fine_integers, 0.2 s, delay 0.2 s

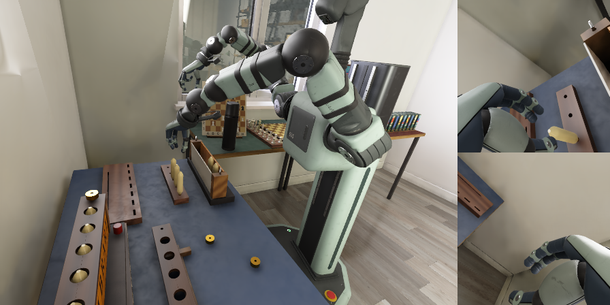R 473 -350 290, 0 0 -100, 100 1 0, 33, tips 13 16 105, 20 62 106, 6 62 105, -8 33 56. L 531 -48 146, 0 -1 -100, -61 79 0, 30, tips 13 -18 104, 20 -60 105, 5 -61 105, -8 -34 55. Base. Camera 562 669 463, -25 -88 -41, -97 23 10
47324,-35027,29049,-22046,-22310,21,3327,1264,1626,10466,2015,6178,10550,553,6247,10536,-809,3345,5590,53084,-4834,14576,10083,-29703,98,2965,1251,-1823,10413,2031,-6045,10504,508,-6051,10515,-827,-3385,5528,0,0,0

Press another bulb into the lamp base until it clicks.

47314,-35018,29051,-22039,-22305,20,3313,1281,1590,10434,1969,6196,10554,509,6251,10534,-811,3346,5616,54768,-5158,12746,11039,-29486,-49,2957,1262,-1802,10418,2029,-6052,10501,502,-6131,10527,-828,-3366,5548,-13,-3,0
